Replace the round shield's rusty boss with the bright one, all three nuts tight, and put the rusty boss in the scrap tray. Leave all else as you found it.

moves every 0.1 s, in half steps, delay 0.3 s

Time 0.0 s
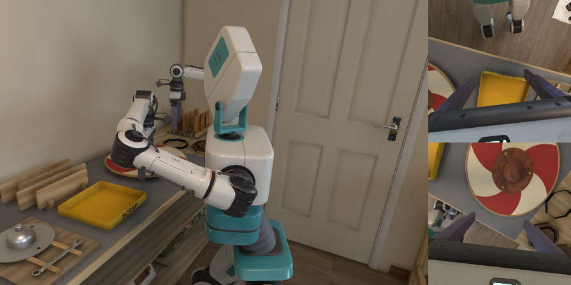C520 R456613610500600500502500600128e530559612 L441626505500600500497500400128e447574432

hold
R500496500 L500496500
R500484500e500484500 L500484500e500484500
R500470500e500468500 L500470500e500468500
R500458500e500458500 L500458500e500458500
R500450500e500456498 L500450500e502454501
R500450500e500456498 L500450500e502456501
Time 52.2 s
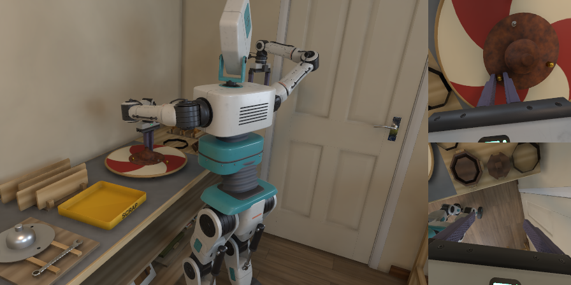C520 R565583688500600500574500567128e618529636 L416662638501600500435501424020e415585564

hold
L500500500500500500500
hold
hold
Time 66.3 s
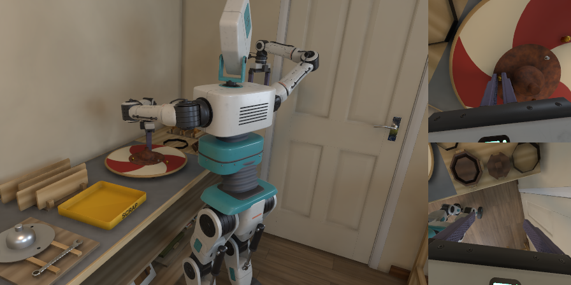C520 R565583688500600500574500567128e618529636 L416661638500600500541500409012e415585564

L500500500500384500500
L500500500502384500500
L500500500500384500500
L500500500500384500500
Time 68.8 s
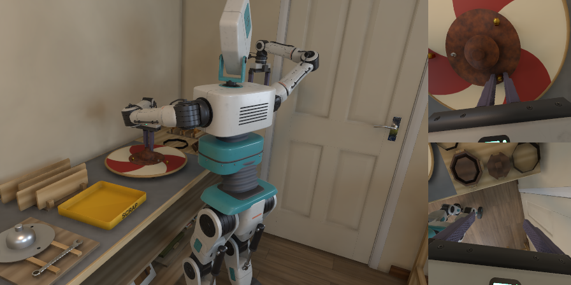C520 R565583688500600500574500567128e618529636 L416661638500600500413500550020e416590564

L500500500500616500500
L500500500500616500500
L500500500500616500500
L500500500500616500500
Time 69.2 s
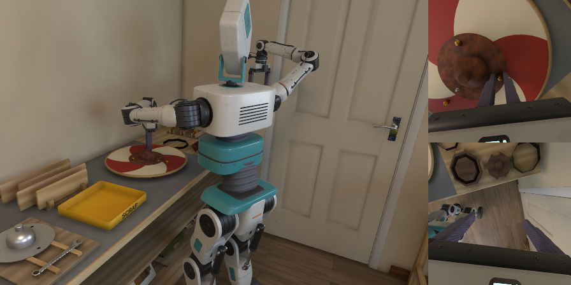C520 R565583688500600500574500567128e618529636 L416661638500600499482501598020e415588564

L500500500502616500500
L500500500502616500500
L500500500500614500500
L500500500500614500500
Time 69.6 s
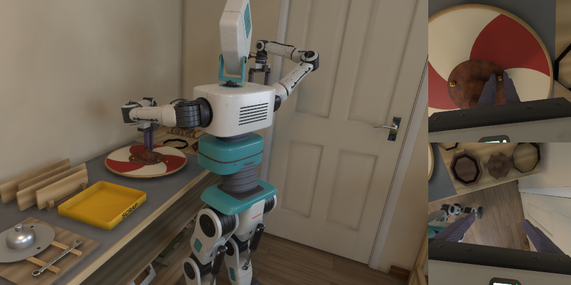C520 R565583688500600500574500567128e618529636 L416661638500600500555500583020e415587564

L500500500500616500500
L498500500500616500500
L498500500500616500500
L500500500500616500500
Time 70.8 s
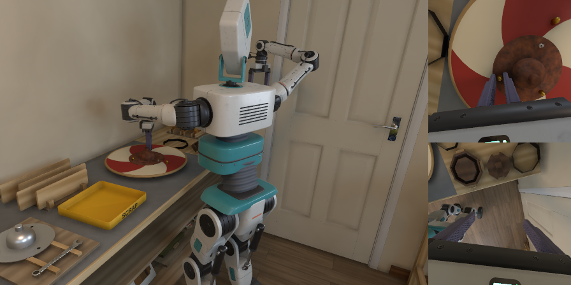C520 R565583688500600500574500567128e618529636 L416661638500600500494500400020e415585564

L500500500500568500500
hold
hold
L500500500500500502500
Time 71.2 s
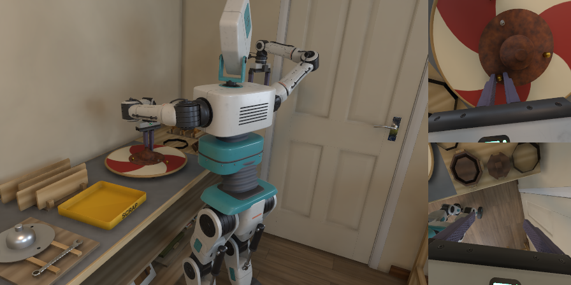C520 R565583688500600500574500567128e618529636 L416661638501600500422500437020e415584564

hold
hold
hold
L500500500500454500500
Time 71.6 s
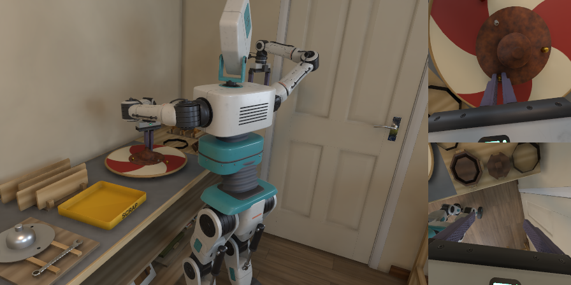C520 R565583688500600500574500567128e618529636 L416661638500600500421500439012e415584564

L500500500500408500500
L500500500500392500500
L500500500500390500500
L500500500500390500500
L500500500502390500500
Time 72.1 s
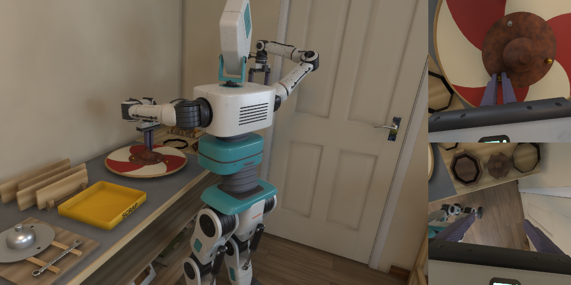C520 R565583688500600500574500567128e618529636 L416661638500600500455500411012e415584564

L500500500502390500500
L500500500500390500500
L500500500500390500500
L500500500502390500500
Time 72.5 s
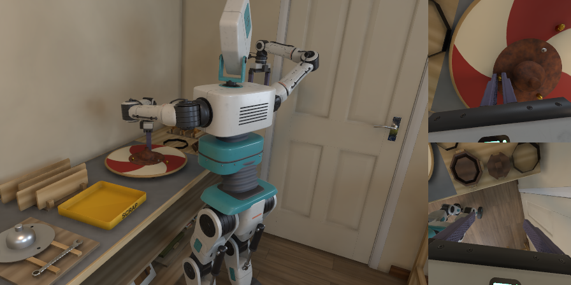C520 R565583688500600500574500567128e618529636 L416661638500600500525500403012e415585564

L500500500502390500500
L500500500500388500500
L500500500500390500500
L500500500502390500500
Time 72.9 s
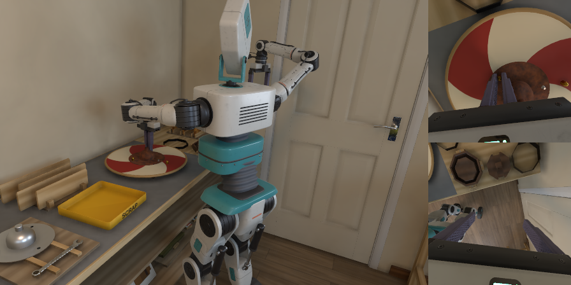C520 R565583688500600500574500567128e618529636 L416661638500600500593500463012e415586564

L500500500500390500500
L500500500500390500500
L500500500500390500500
L500500500500390500500
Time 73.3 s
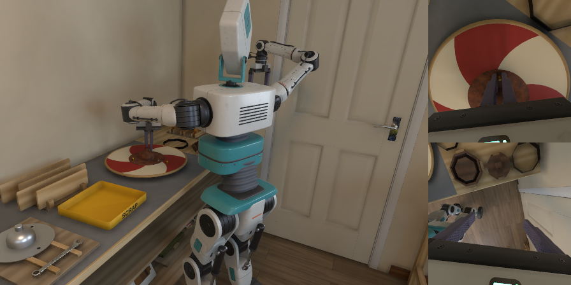C520 R565583688500600500574500567128e618529636 L416661638500600500590500544012e415587564

L500500500500390500500
L500500500500390500500
L500500500500390500500
L500500500500390500500
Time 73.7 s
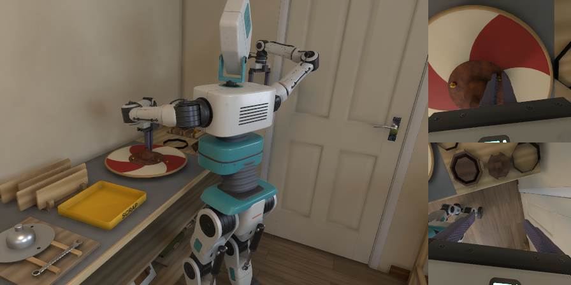C520 R565583688500600500574500567128e618529636 L416661638500600500529500596012e415588564

L500500500500390500500
L500498500500396500500
L500496500500436500500
L502494500500478500500
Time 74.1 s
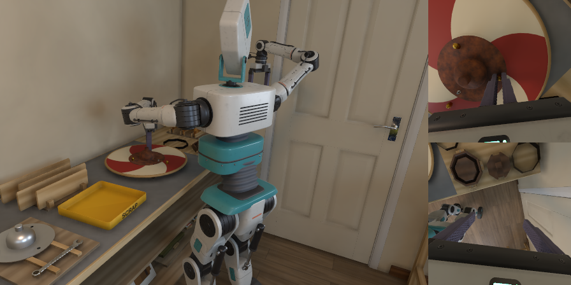C520 R565583688500600500574500567128e618529636 L416661638500600499458500591012e415589564

L500494500
hold
hold
hold
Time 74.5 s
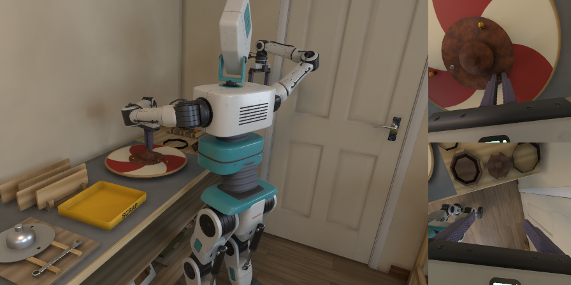C520 R565583688500600500574500567128e618529636 L416660638500600500420500560012e416589564

L511494512
L525488527
L545492549
L554504561
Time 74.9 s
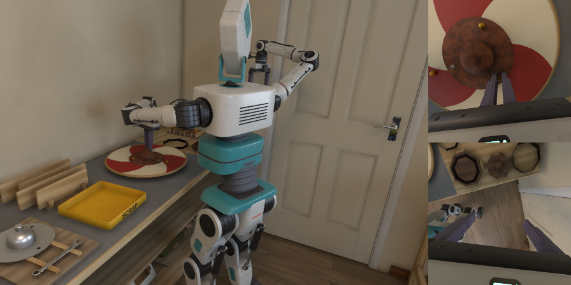C520 R565583688500600500574500567128e618529636 L416660638500600500420500560012e415589564

L540520546
L518528523502500501518
L503520505
hold
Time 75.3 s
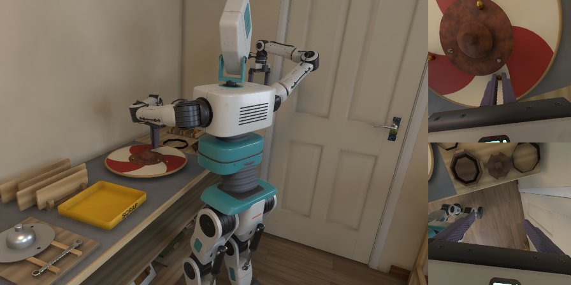C520 R565583688500600500574500567128e618529636 L426659649500600499420501560012e426588575

L500502500
hold
hold
hold
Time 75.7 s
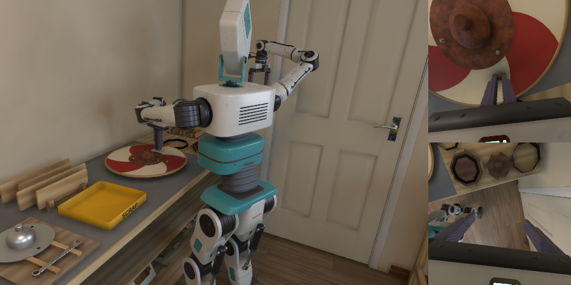C520 R565583688500600500574500567128e618529636 L427663650500600500420500560021e427590576

hold
L500486500500522500500
L498474500500548500500
L489468496500574500500
L478468493500596500500
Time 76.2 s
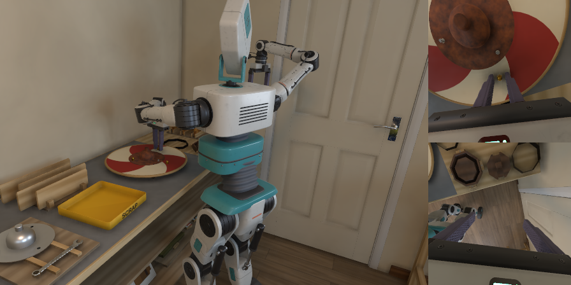C520 R565583688500600500574500567128e618529636 L427663650500600500421500562030e426589576

L462478488500608500500
L451492483498610500500
L444498480498610500500
L444498480500610500500
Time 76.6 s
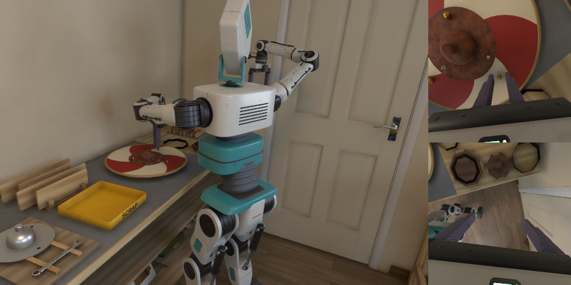C520 R565583688500600500574500567128e618529636 L423656650500600500471500596030e424585574

L443498477500612500500
L446498474500612500500
L450498471500610500500
L453498466500610500500
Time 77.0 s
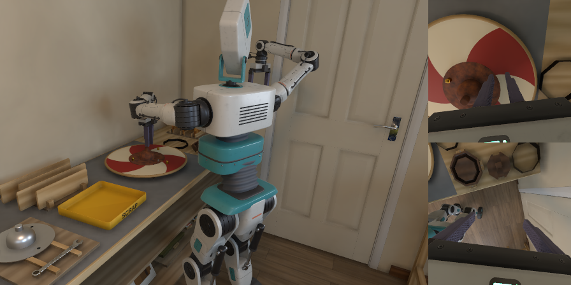C520 R565583688500600500574500567128e618529636 L411655645500600500551500586030e420584570

L458500461500612500500
L461500458500612500500
L468500454500612500500
L476500452500610500500
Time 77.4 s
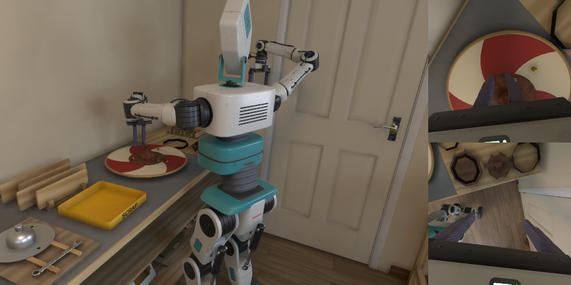C520 R565583688500600500574500567128e618529636 L402655639500600500595500530030e416583566

L486502450500610500500
L494502450500610500500
L506502449498612500500
L519502450498610500500
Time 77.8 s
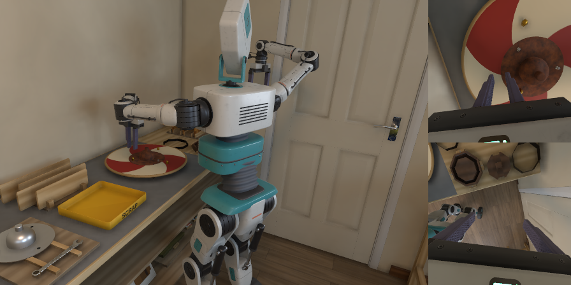C520 R565583688500600500574500567128e618529636 L394655628500600501581501441030e407583552

L527502450498608499500
L528502452498604499500
L524502461500582500500
L516502473500556500500
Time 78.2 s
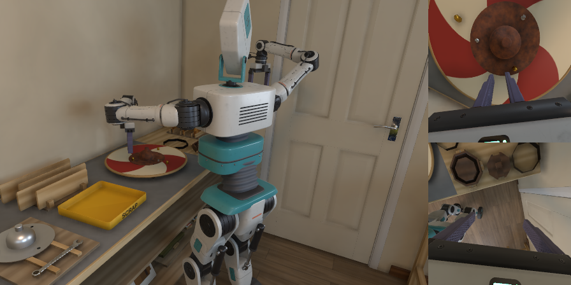C520 R565583688500600500574500567128e618529636 L396655618499600501520501402030e404582543

L507502486498530499500
hold
hold
hold
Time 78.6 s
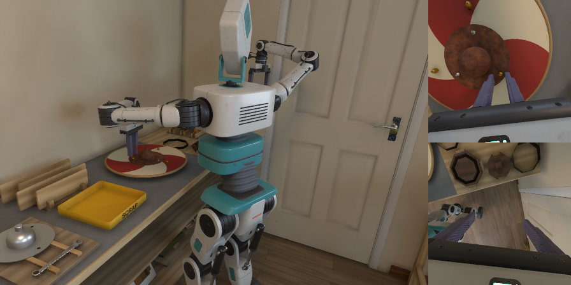C520 R565583688500600500574500567128e618529636 L401656610500600501459501409030e401582534

L502512501
L502524501
L500530500
L498526499
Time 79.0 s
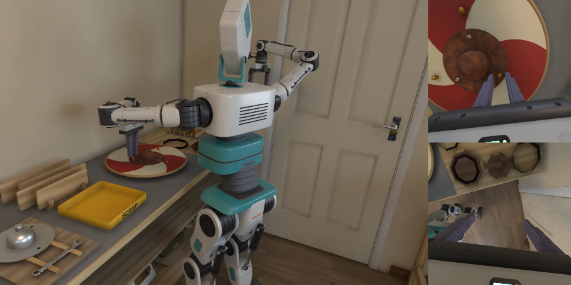C520 R565583688500600500574500567128e618529636 L401656609500600500455500411030e401582535

L500516500
hold
hold
L500500500500500500470
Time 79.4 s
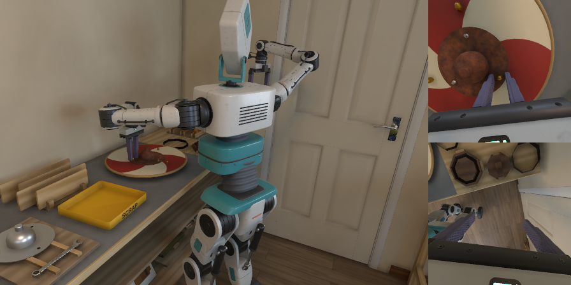C520 R565583688500600500574500567128e618529636 L401662609500600500456500410030e402585535

hold
hold
hold
hold
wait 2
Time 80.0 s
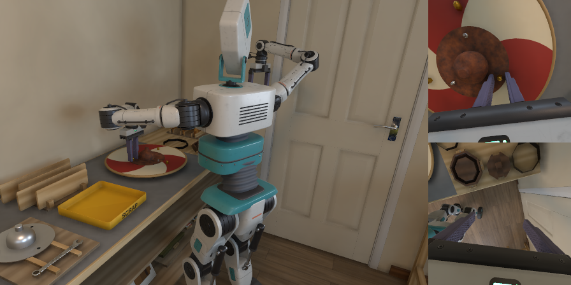C520 R565583688500600500574500567128e618529636 L402662609500600500456500410017e402585535

hold
L500500500500452500500
L500500500500404500500
L500500500500384500500
L500500500500384500500
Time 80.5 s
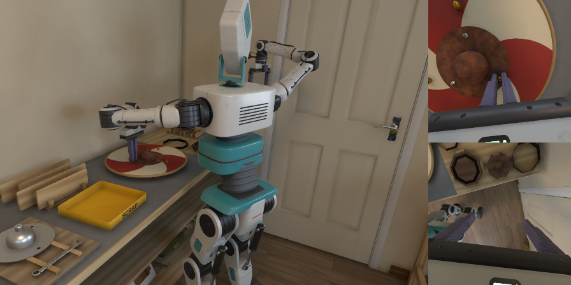C520 R565583688500600500574500567128e618529636 L402662609500600500459500409012e402585535

L500500500500384500500
L500500500500384500500
L500500500500384500500
L500500500500384500500
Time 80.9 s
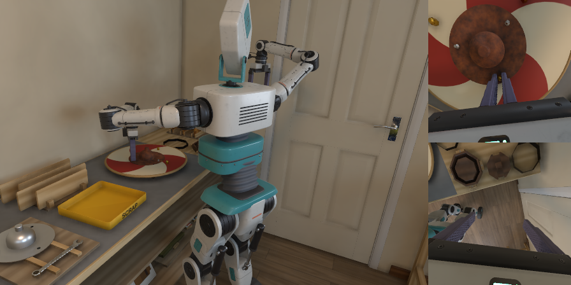C520 R565583688500600500574500567128e618529636 L401662609500600500552500415012e402587535

L500500500500382500500
L500500500500382500500
L500500500500384500500
L500500500500384500500
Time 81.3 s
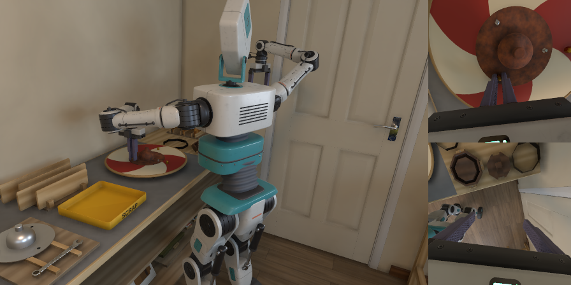C520 R565583688500600500574500567128e618529636 L401662609500600500597500475012e402588535

L500500500500384500500
L500500500500384500500
L502500500500384500500
L502500500500384500500
